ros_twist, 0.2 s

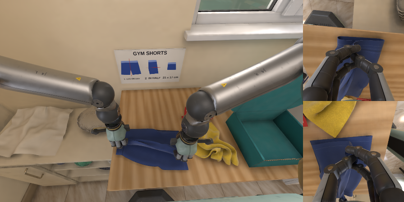R 319 -143 70, 1 0 -100, -100 0 -1, 0, tips 0 -2 143, 23 -8 140, 0 15 149, -23 -5 143. L 392 122 58, 0 -1 -100, 100 1 0, 0, tips 0 2 144, 23 6 141, 0 -15 148, -23 5 142. Base. Camera 133 -5 625, 66 -4 -75, -6 -100 0

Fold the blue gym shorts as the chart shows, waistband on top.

right_twist: {linear: {x: -0.067, y: 0.003, z: -0.062}, angular: {x: 0.00, y: 0.00, z: 0.00}}
right_gripper: {position: 0.001}
right_thumb: {thumb_x: 0.000, thumb_y: 0.000, thumb_z: 0.000}
right_index: {index_x: 0.000, index_y: 0.000, index_z: 0.000}
right_middle: {middle_x: 0.000, middle_y: 0.000, middle_z: 0.000}
right_ring: {ring_x: 0.000, ring_y: 0.000, ring_z: 0.000}
left_twist: {linear: {x: -0.037, y: 0.003, z: -0.038}, angular: {x: 0.00, y: 0.00, z: 0.00}}
left_gripper: {position: 0.000}
left_thumb: {thumb_x: 0.000, thumb_y: 0.000, thumb_z: 0.000}
left_index: {index_x: 0.000, index_y: 0.000, index_z: 0.000}
left_middle: {middle_x: 0.000, middle_y: 0.000, middle_z: 0.000}
left_ring: {ring_x: 0.000, ring_y: 0.000, ring_z: 0.000}
cmd_vel: {linear: {x: 0.000, y: 0.000}, angular: {z: 0.00}}
